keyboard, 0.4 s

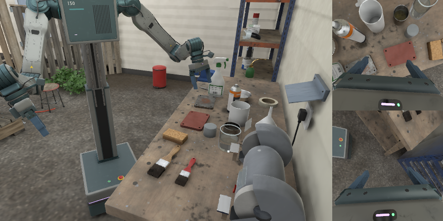R -437 427 669, 41 91 -5, 54 -29 -79, 110. L 199 433 1137, 25 95 -20, -72 5 -69, 110. Camera 633, 0 47 89, 100 0 0

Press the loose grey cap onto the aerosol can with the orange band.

L> a7 f38 s65 k7 q11 l8 x20
